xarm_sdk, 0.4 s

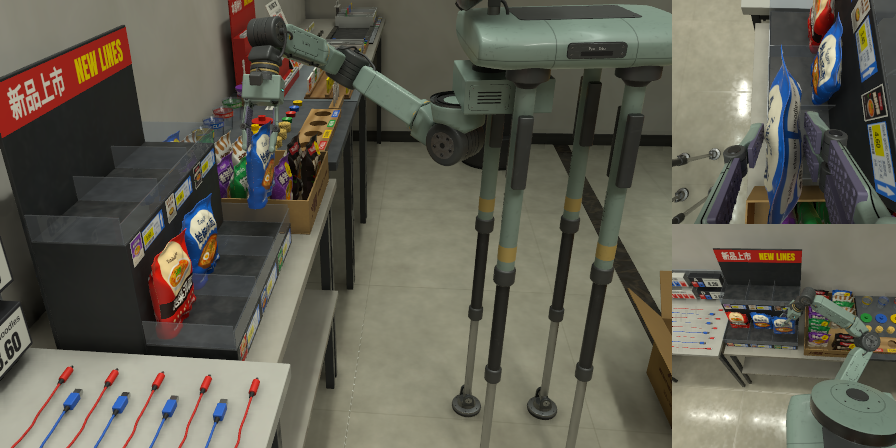R 682 204 1090, 7 49 -87, 99 -10 2, 42. Base. Camera 462 1527 1568, 4 -89 -46, -100 -3 -3
arm.set_servo_cartesian([681.7, 204.2, 1089.9, 178.4, -29.6, 84.9])
arm.set_gripper_position(295)
base.move(0.0, 0.0, 0.0)

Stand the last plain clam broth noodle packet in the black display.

arm.set_servo_cartesian([708.8, 294.7, 1064.9, 177.2, -29.9, 85.5])
arm.set_gripper_position(275)
